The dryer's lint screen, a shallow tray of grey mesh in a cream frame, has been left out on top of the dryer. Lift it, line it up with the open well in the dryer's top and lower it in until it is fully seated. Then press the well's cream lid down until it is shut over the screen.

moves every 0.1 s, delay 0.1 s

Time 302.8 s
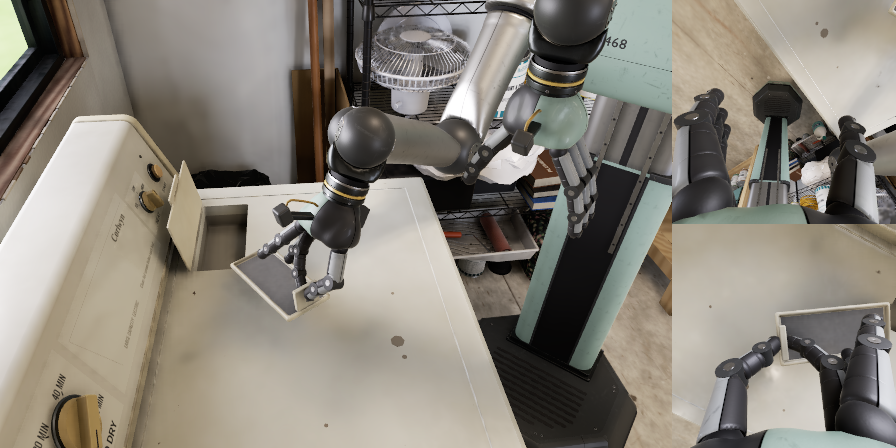C539 R489637392463590477448500585001t500489644i523589640m500508646r477578645e556627466 L563600391500600500421500562126t500576645i523426647m500426647r477426647e637512384

R470500542501518500500
R470499542500517500500
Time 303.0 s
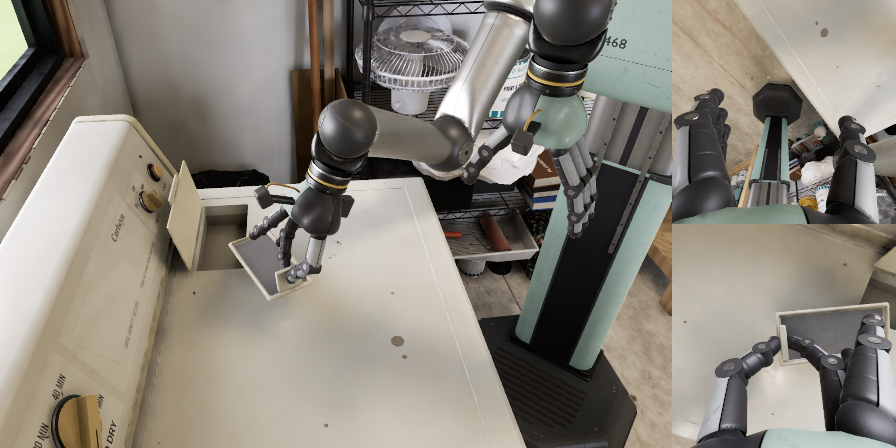C539 R482638402461590483460500592001t500489644i523589640m500508646r477578645e553627470 L563600391500600500421500562126t500576645i523426647m500426647r477426647e637512384

R470499542501517500500e482503525
R471500542501518500500
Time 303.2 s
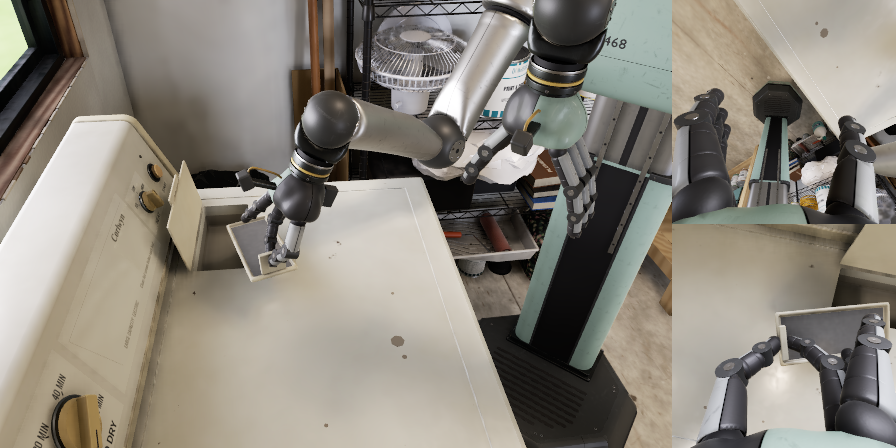C539 R475638411460591488472500596001t500489644i523589640m500508646r477578645e549628475 L563600391500600500421500562126t500576645i523426647m500426647r477426647e637512384

R473500539501517500500
R475500536500515500500
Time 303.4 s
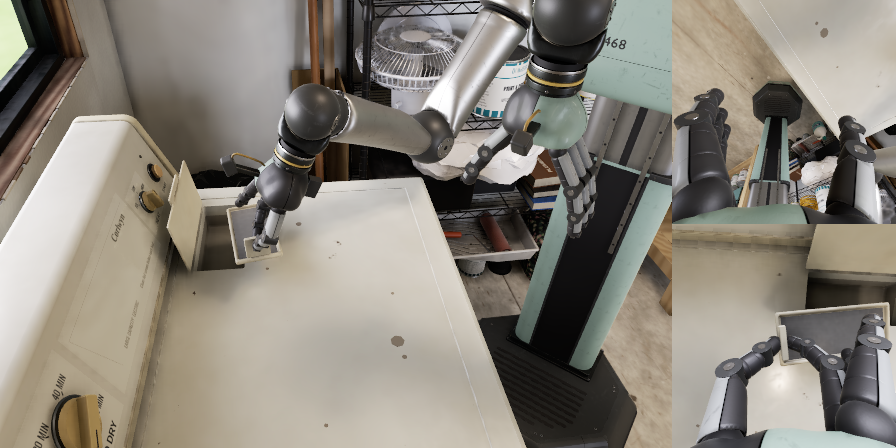C539 R469638420459591494485500599001t500489644i523589640m500508646r477578645e546628479 L563600391500600500421500562126t500576645i523426647m500426647r477426647e637512384

R480500528500511501500
R487499519501508501500
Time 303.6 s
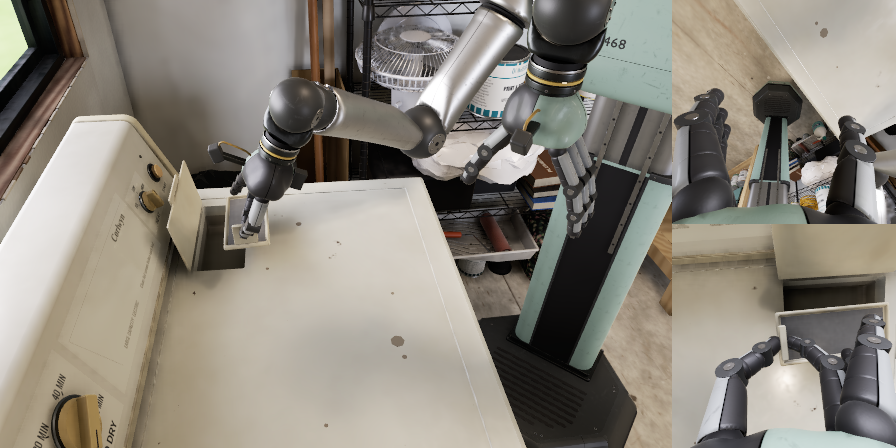C539 R464639426458591497494500600001t500489644i523589640m500508646r477578645e543628483 L563600391500600500421500562126t500576645i523426647m500426647r477426647e637512384

R494499511501505500500
hold
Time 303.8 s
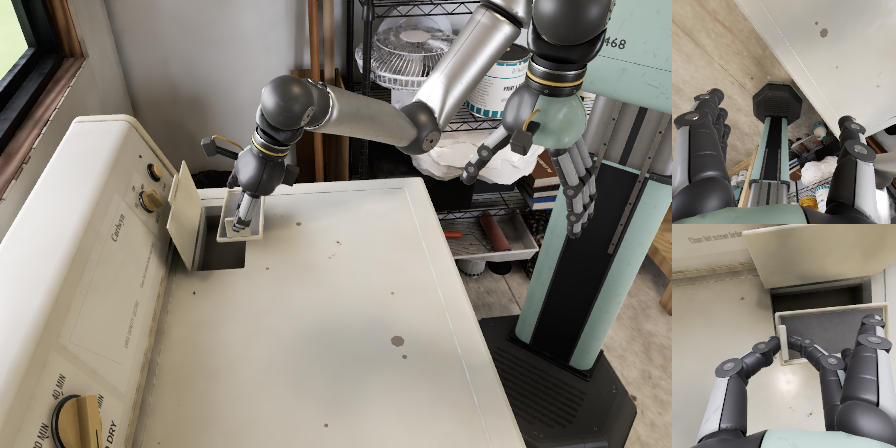C539 R462639429458591499498500600001t500489644i523589640m500508646r477578645e542628484 L563600391500600500421500562126t500576645i523426647m500426647r477426647e637512384

hold
hold
